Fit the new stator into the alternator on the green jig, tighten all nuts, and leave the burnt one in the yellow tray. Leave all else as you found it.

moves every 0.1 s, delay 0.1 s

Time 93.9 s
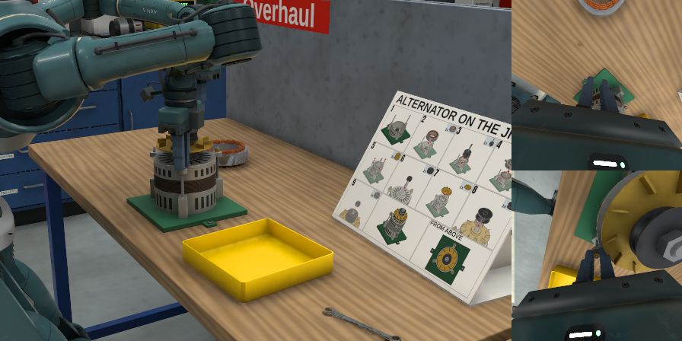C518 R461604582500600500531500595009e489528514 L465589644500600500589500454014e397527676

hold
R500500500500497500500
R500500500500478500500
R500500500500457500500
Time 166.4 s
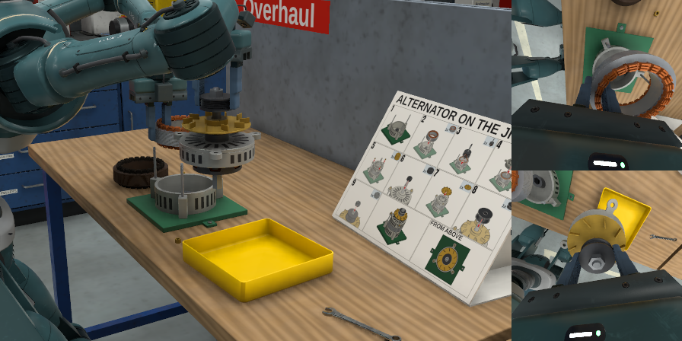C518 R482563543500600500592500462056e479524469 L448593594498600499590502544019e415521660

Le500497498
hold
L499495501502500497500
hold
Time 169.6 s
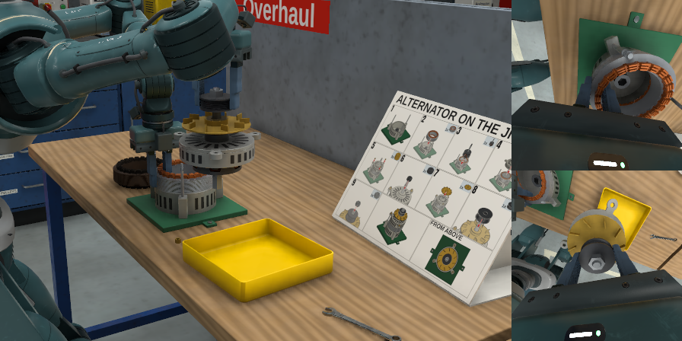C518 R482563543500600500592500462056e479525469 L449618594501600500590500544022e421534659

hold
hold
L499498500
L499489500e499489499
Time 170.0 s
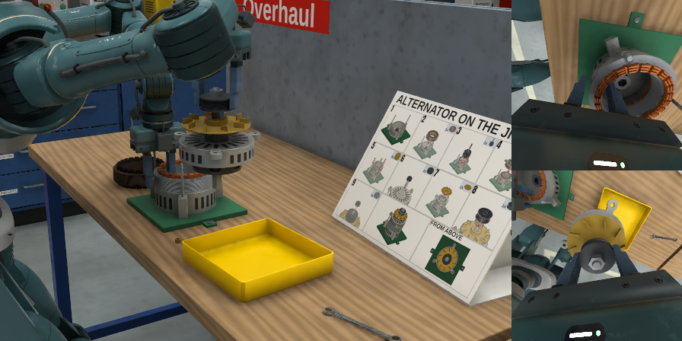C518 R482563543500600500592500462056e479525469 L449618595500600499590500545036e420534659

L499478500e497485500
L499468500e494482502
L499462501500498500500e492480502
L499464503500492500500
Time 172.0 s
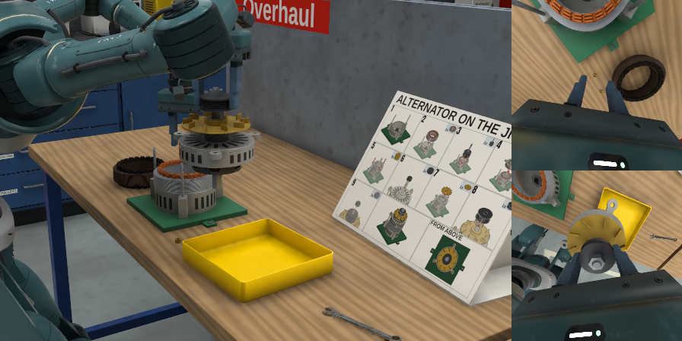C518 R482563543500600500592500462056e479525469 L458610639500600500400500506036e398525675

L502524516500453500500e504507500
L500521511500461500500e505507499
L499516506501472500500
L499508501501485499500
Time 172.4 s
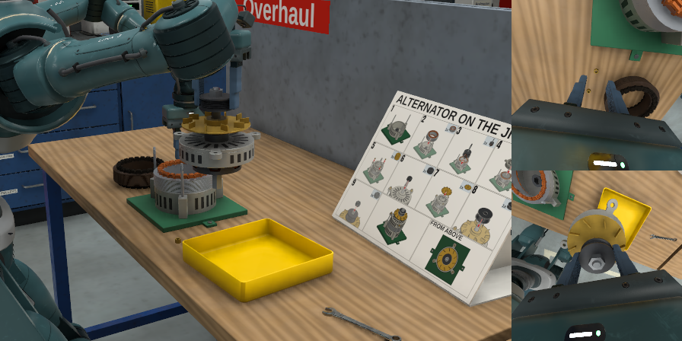C518 R482563543500600500592500462056e479524469 L459619644499600500413499451036e400528674

L499503500
hold
hold
hold
R496491509 L499508500500500500482
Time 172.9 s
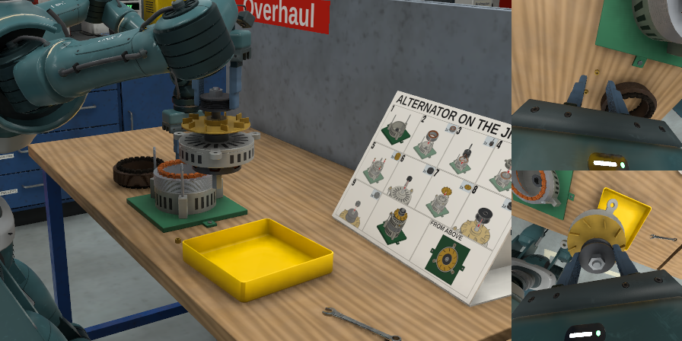C518 R482563543500600500592500462056e479524469 L459620644500600500415500447036e400528674

R493491520 L499519500e502516502
R492491533e510489528 L498525500500501500500e504523503
R492491541e511487534 L498524501
R493491544e511488541 L499518500
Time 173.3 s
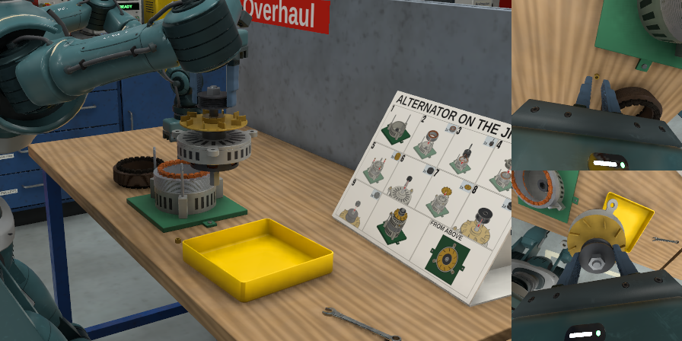C518 R480563552500600499592500462056e483521480 L459628644500600500415500448018e402536675

R493491544e509489543 L499512500
R492491543e506489543 L499506499
R491491543e503489543 L499501500
R489491543e500490542 L499499500
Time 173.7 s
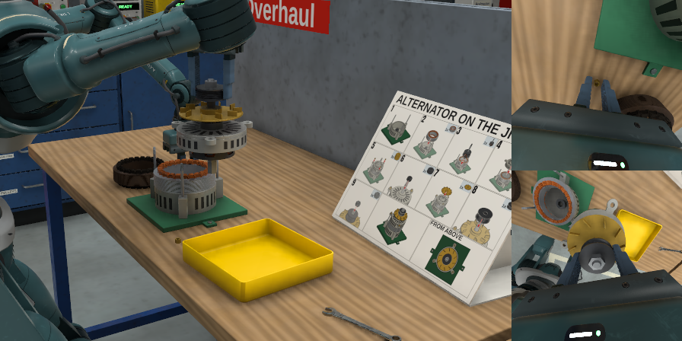C518 R477564571500600500592500462056e486518499 L459633644500600500415500448018e403537674

R486491542e498492542
R482491540e495491541
R478491538e493492540
R474494535e492495538
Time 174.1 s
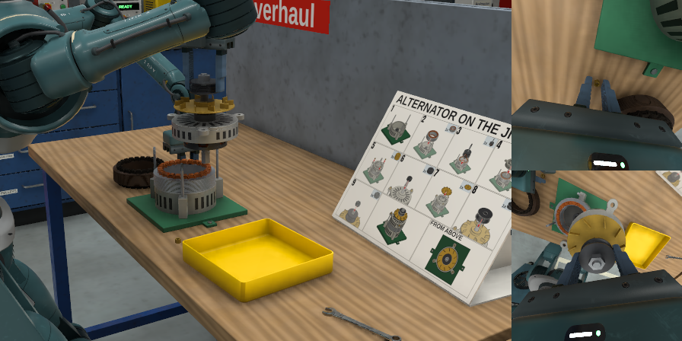C518 R472565589500600500592500462056e485516517 L459633644500600500415500448018e403537674

R473497532e490494535
R478500524e492497526
R485501514e495500517
R493497505e497499507
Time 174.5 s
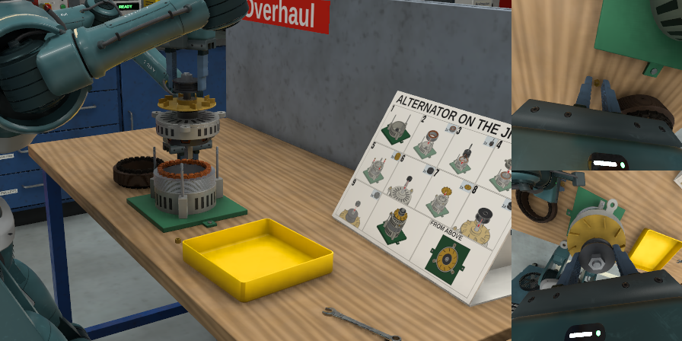C518 R462568602499600500593500462056e483517529 L459633645500600500415500448018e403537674

Re498496501
Re499496499
R499489499e499496499
Re499496499
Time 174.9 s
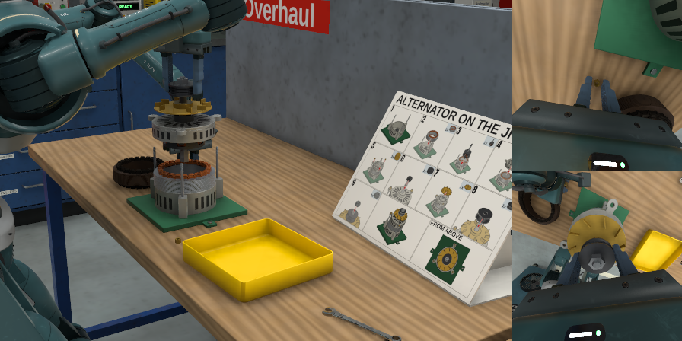C518 R461569602500600500592500462056e483517530 L459633644500600500415500448018e403537674

Re498495499
hold
hold
hold
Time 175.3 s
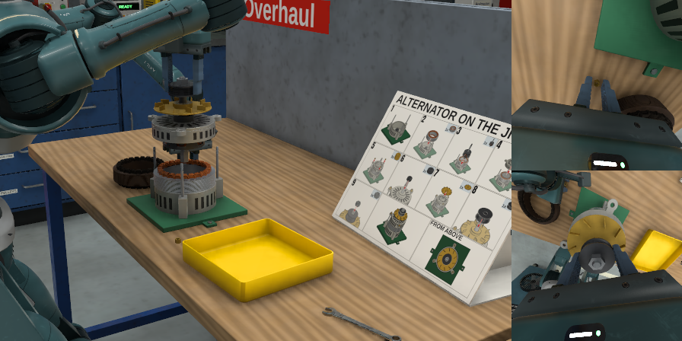C518 R461569602500600500592500462056e482517529 L459633644500600500415500448018e403538674

hold
R499489499
R499489498 L500499499
hold
hold
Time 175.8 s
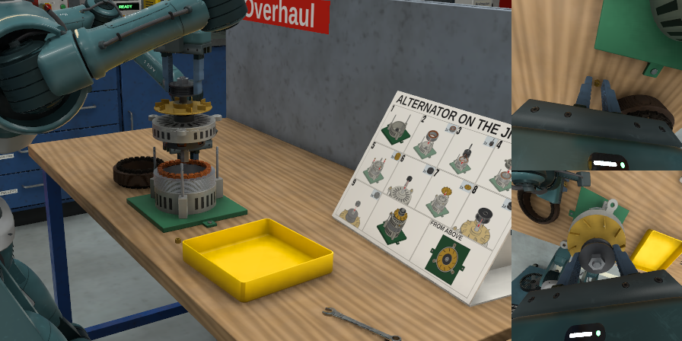C518 R461569602500600500592500462056e483517529 L459633644500600500415500448018e403538674

hold
R498500500e501502500
R498510500500499500500e502505501
R498516499500499500500e502507501
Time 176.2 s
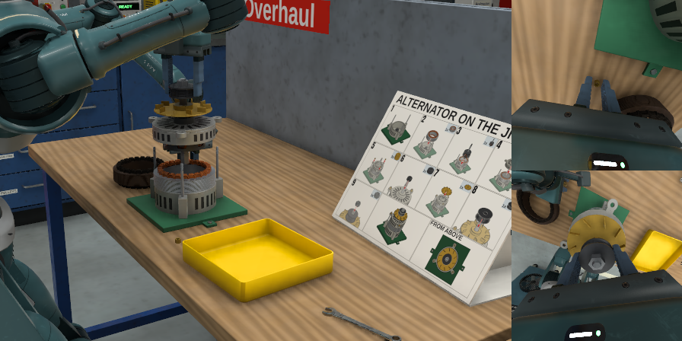C518 R461573602500600500593500462056e483519529 L459633644500600500415500448018e403537674

R499513500e502506501
R499508500e501505502
R498504499e501503500
R498502499e500502501
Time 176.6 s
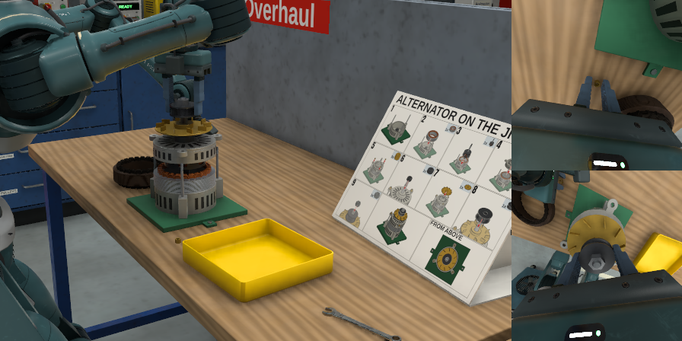C518 R461582602500600500593500463056e484522530 L459633644500600500415500448018e403538674

R498502500e500501501
R499502500e500501501
R499502500e500501501
R499502499e500501501
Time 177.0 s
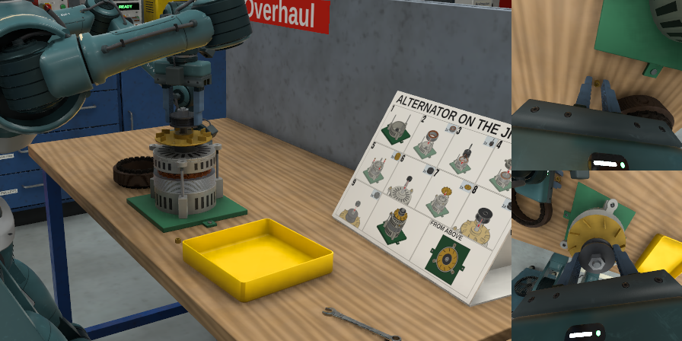C518 R461587602500600500593500463056e485525530 L459633644500600500415500448018e403537674

R498502499e500502501
R498502500e500502501
R499502500e500502502
R499504499e500501501
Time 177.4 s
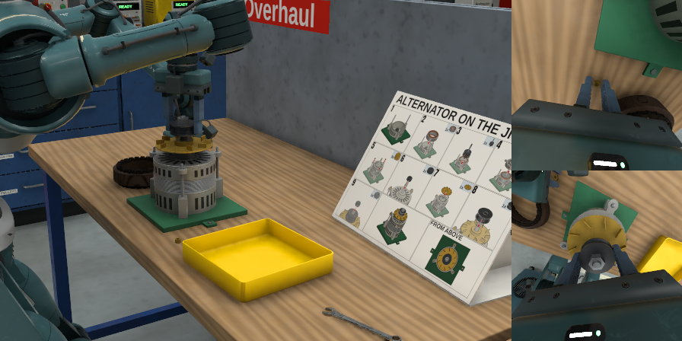C518 R461591602500600500593500463056e485527531 L459633644500600500415500448018e403537674

R499505499e500502501
Re500502501
R499495500e500500500
Re499498501
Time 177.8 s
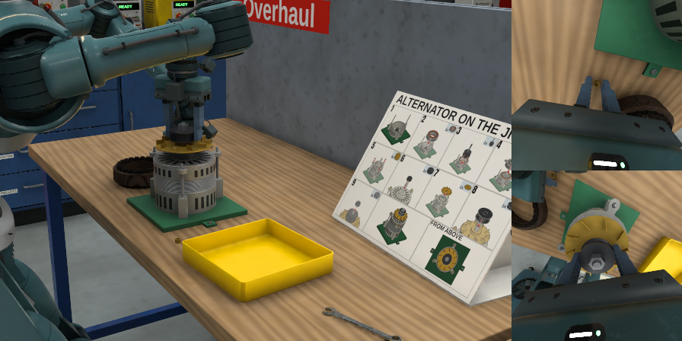C518 R461594602500600500593500463056e486528531 L459633644500600500415500448018e403537674

Re499497501
Re500498499
Re500498499
R499504499500500500518e499498501 L499499500500500500482
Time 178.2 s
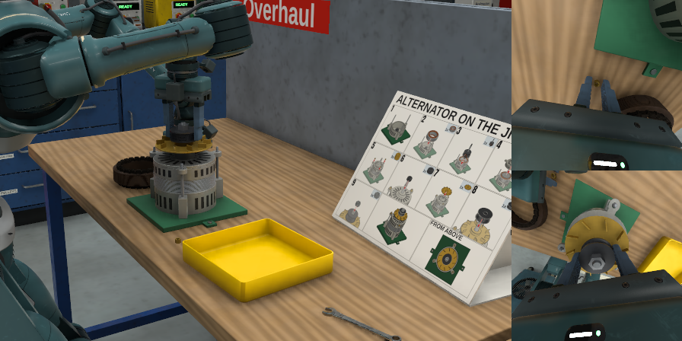C518 R461594602500600500593500463056e486528531 L459633644500600500415500448018e403537674

hold
L500499500
hold
R500499500 L501498500
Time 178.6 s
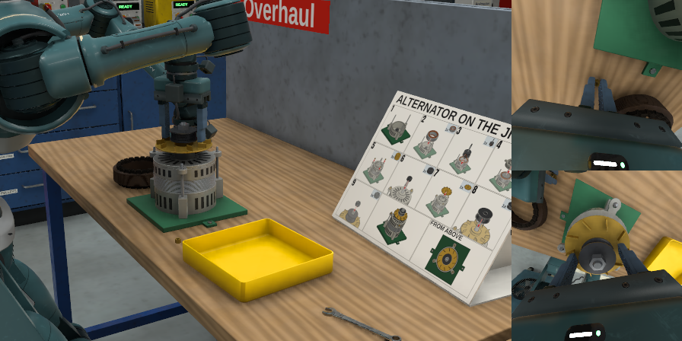C518 R460595602500600500593500463074e485528531 L459633644500600500415500448009e403537674

R500492500 L500490500
R500483500 L502480501500502500500
R500476499 L510474505500506500500
R499474497 L520473510500510500500
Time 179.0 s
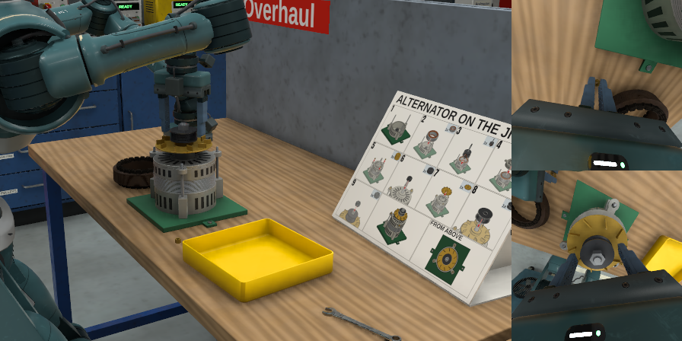C518 R460588602500600500593500463074e485525530 L461626645500600500413500451009e402534675

R496481490500501500500 L532474517500514500500
R492493480 L540476522500517500500
R489506468500502500500 L544478525500518500500
R488515459500503500500 L543479526500518500500
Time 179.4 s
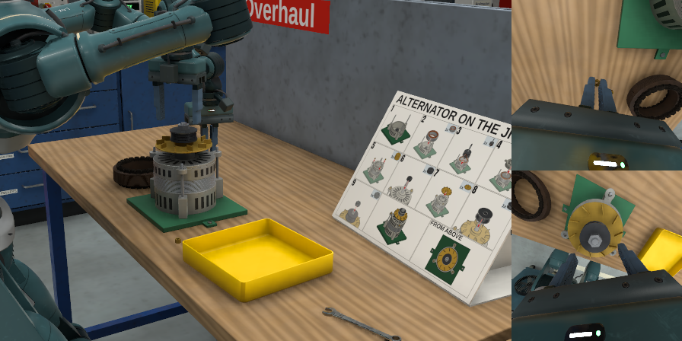C518 R457585594500600500592500461074e486522524 L476615654500600500404500472009e408534670

R491522454500503500500 L538477527500517500500
R495526454500503500500e507508463 L529477526501515499500
R500530456499503501500e506511462 L511477520501512499500
R505533458499503500500e505515461 L491479513500511500500
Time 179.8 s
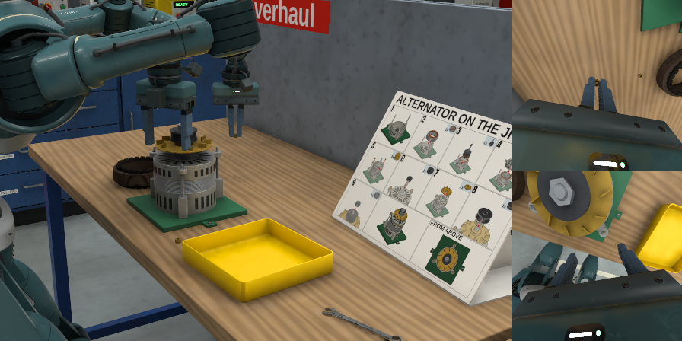C518 R455595574500600500590500457074e489526508 L488606663500600500400500494009e414535665

R509536461499503500500e503519462 L471480505500513500500
R511537465500503500500 L457481499500515500500
R511538472500503500500 L449481496500517500500
R510537479 L448482494499517501500
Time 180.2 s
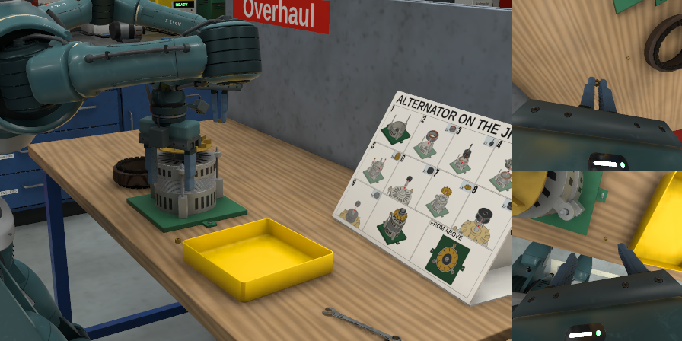C518 R459611559500600500588500453074e489535493 L472597664501600500401501516009e399528675

R506529488500502500500 L450482495499517501500
R503520495 L455481496499516501500e458490513
R501510498 L467482499500512501500
L480486502500508501500
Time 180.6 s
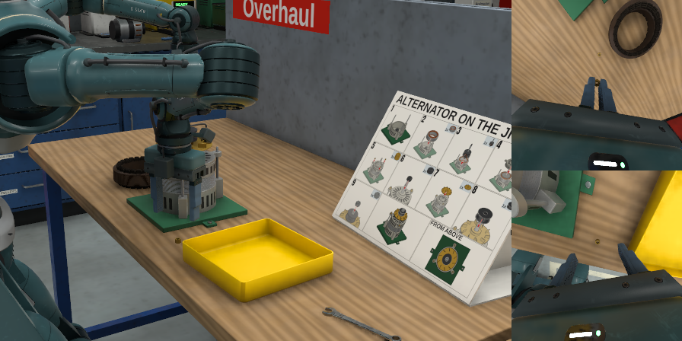C518 R461621556500600500587500452074e489541490 L454590663500600500407500537009e381524681

L492492502
R500499501 L498497501
L500499500500500500500
L500500500
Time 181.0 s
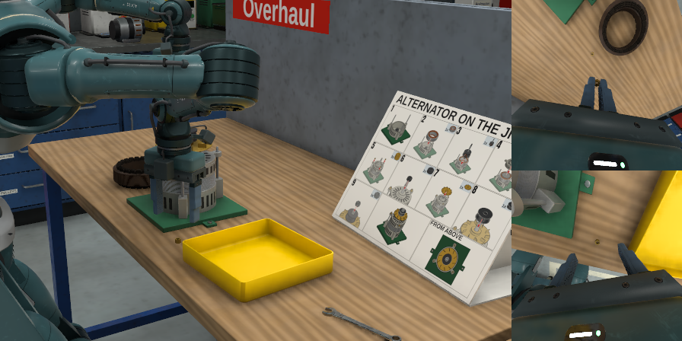C518 R461621556500600500587500452074e489540490 L452587663500600500408500540009e379524682

R500500500
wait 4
R501501500 L501501500
R501502501
hold
R500500500
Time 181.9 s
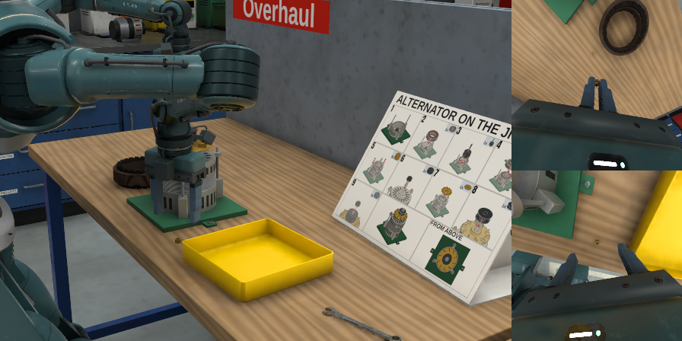C518 R461621556500600500587500452074e489541491 L452588664500600500408500540009e379524682

hold
R500500500500500500460
R501500500500500500460
R500500500500500500460
R500500500500500500460
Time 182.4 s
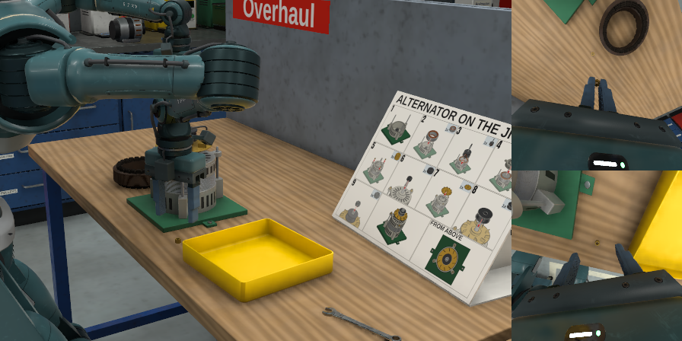C518 R461621556500600500587500452056e489541490 L452588664500600500408500540009e379524682

R500500500500500500466
L500500501
hold
hold
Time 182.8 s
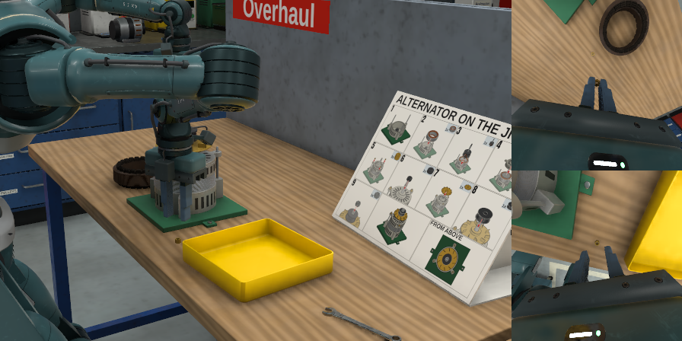C518 R461621556500600500587500452020e489541490 L452588664500600500408500540009e379524682

L500500499
R500508500 L503500493
R501518500 L507500485
R501524500 L513500475
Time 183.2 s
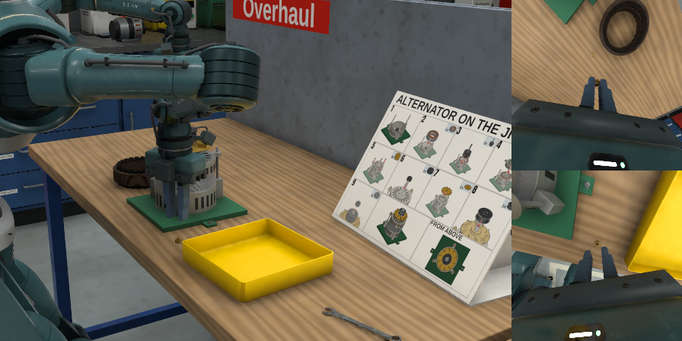C518 R461623556500600500587500452018e490543491 L453588662500600500408500540009e381523681

R501525500 L518500466
R500521500 L521500459
R500515500 L522499456e534491483
R501507500 L523498456
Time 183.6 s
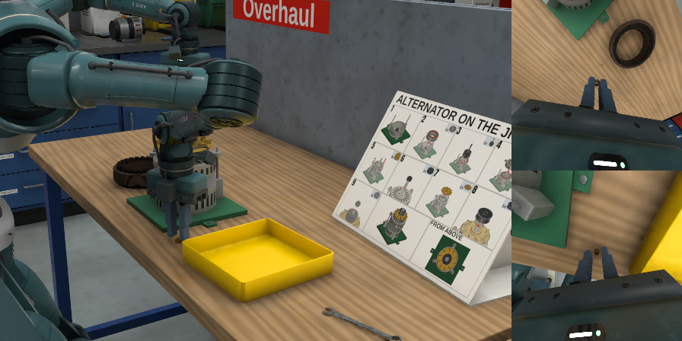C518 R462633556500600500588500452018e490548493 L460588647500600500408500540009e394521675

L523498456
L523499456
L523500455
L522502457
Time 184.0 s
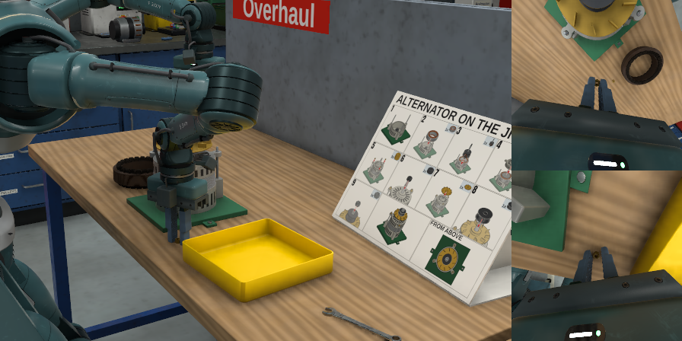C518 R462634556500600500587500452018e490548493 L470587628500600500408500540009e409519665

L520504460
L515508470
L510511481
L505508491500500499500
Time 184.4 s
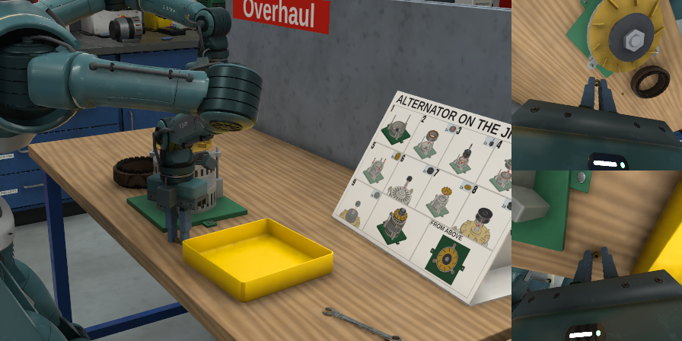C518 R462634556500600500587500452018e490548493 L477590612499600500408499540009e419521656

L502504497
hold
hold
hold
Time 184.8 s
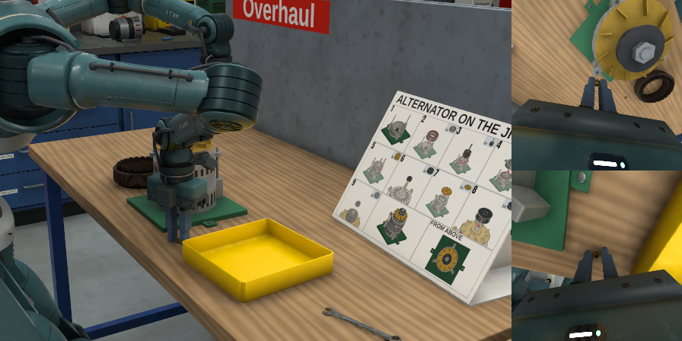C518 R462634556500600500588500452018e490548493 L478591611500600500408500540009e419521656

R500500500499500500482
hold
R500500500500500500500
hold
R499497500 L500502500
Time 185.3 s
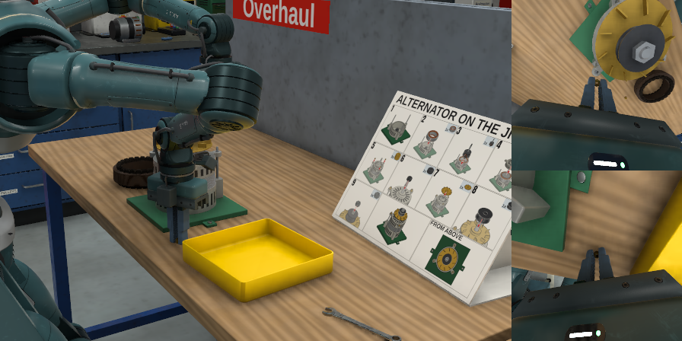C518 R462634556500600500587500452009e490548493 L478591611500600500408500540009e419521656

R499489500e500492500 L500508499
R501478500500499500500e500484497 L501513499
R504466499500495500500 L501515499
R507458496500492500500 L500514500
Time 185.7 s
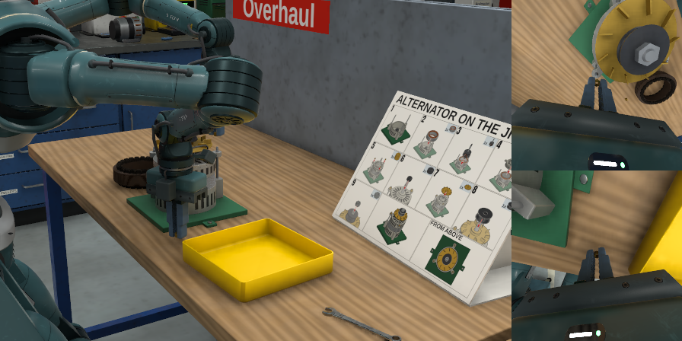C518 R462628556500600500588500453009e490542491 L478595611500600500408500540009e420524656

R513454494500490500500 L500511500
R518455491500490500500 L500507499
R522457489500490500500 L500504499
R523459488500490500500 L500503500
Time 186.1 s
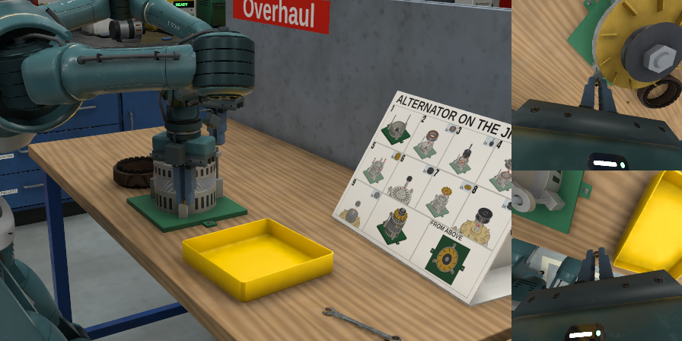C518 R468608553500600500594500466009e486533481 L478599611500600500408500540009e421525656

R523462489499490500500 L500503500
R519468491499492500500e491487485 L500504500
R513477494500494500500e493490491 L500505500e501499498
R508486496500496500500 L500506500
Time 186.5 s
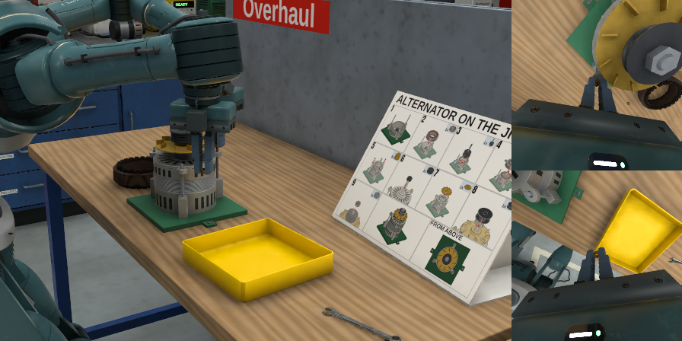C518 R477593549500600500598500478009e482528473 L478600611500600500408500540009e421526655

R504493498
hold
hold
hold
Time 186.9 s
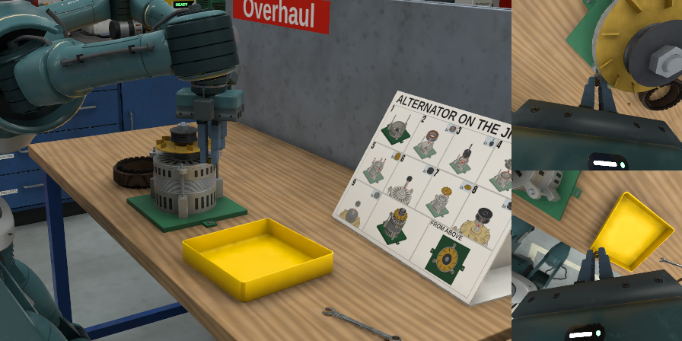C518 R478590548500600500598500481009e481527473 L478602611500600500408500540009e421525655

hold
L500500499500482500500
L500500499500463500500
L500500500500454500500
L500500500500452500500
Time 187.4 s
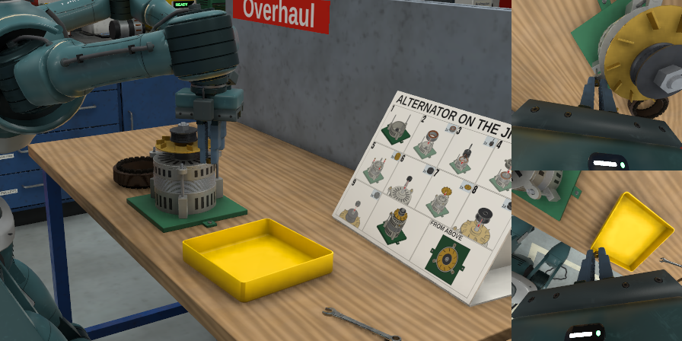C518 R478591548500600500598500481009e481527473 L478602610500600500400500500010e422524654

L500500501500452500500
L500501501500455500500
L500502500500472500500
L500504500500494500500
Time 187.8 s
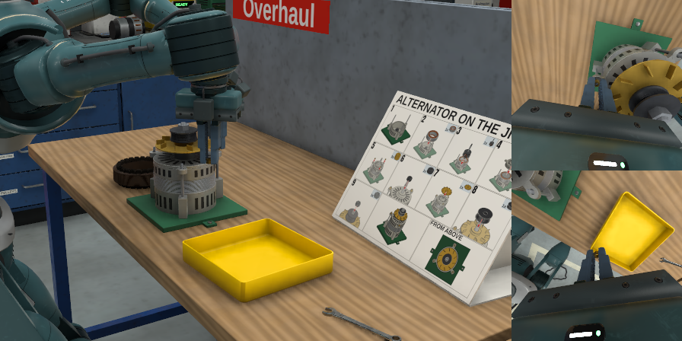C518 R478591548500600500598500481009e481527473 L478602611500600500417500445009e422522653

L500504500500522500500
L500504500500544501500
L500504500500555501500
L500504500500557501500
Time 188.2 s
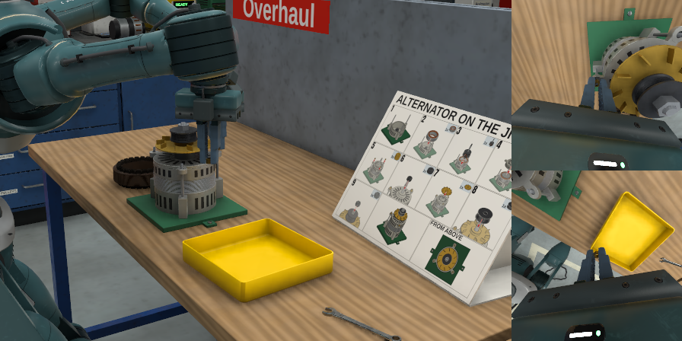C518 R478591548500600500598500481009e482527473 L478602611500600500400500492009e422524654

L500504500499557500500
L500504500499558500500e500507503
L500504500500558500500
L500504500500558500500
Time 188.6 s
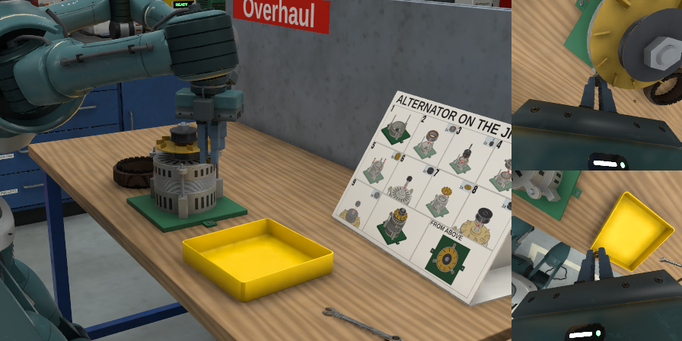C518 R478590548500600500598500481009e482527473 L478602611500600500426500567009e421527656

L500504500500558501500
L500504499500558501500
L500504499499558500500
L500504499499557501500
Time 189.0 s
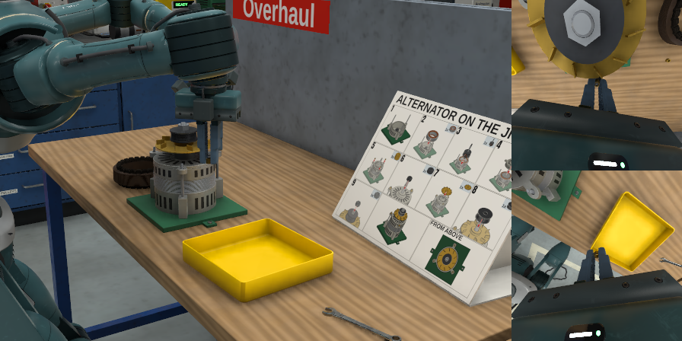C518 R478591548500600500598500481009e482527473 L478602611500600500500500600009e421530657

L500504499500558501500
L500504499499558500500e500504501
L500504499499558500500
L500504499499558501500
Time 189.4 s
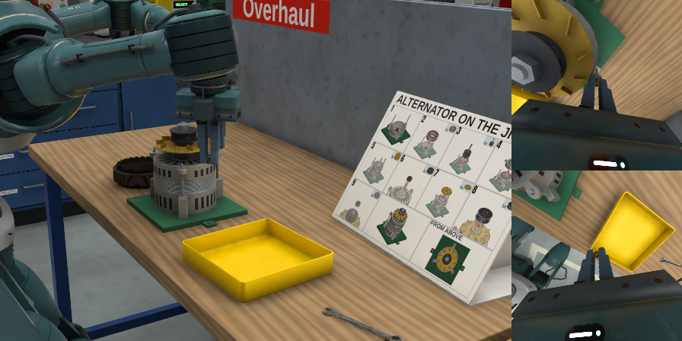C518 R478591548500600500598500481009e482527473 L478602611500600500573499568009e421532657

L500504499499558501500
L500504499499558501500
L500504499499558501500
L500504499499558501500
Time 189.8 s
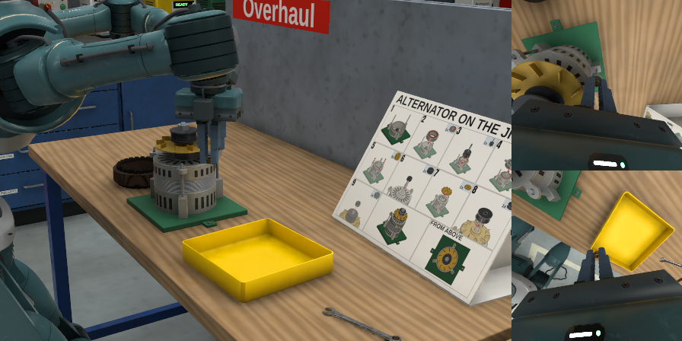C518 R478590548500600500598500481009e481527473 L478602611500600500600500492009e421534658

L500504499500558501500
L500504499500558501500e500502500
L499504499499557501500
L499504499499557501500
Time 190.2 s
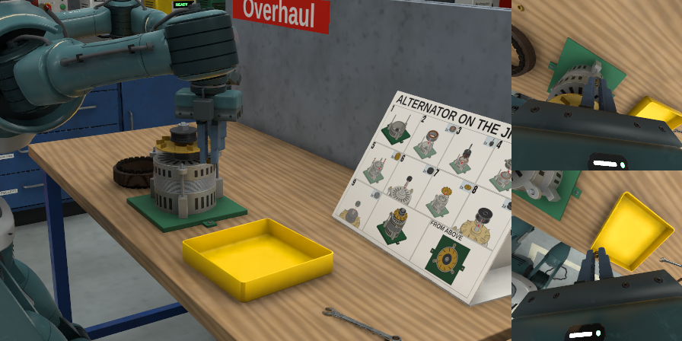C518 R478590548500600500598500481009e481527473 L479602611500600500562500422009e421535658

L499504499500558501500
L499504499500558501500
L499504499500558501500
L499504499500554501500
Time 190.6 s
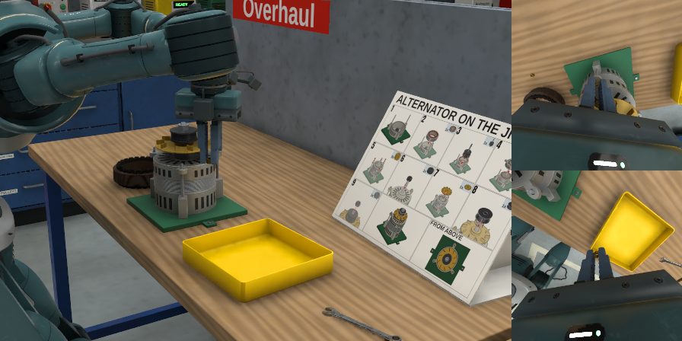C518 R478591548500600500598500481009e482527473 L479602611501600500485500401009e421537659

L499504499500535501500
L499503499500514501500
hold
hold
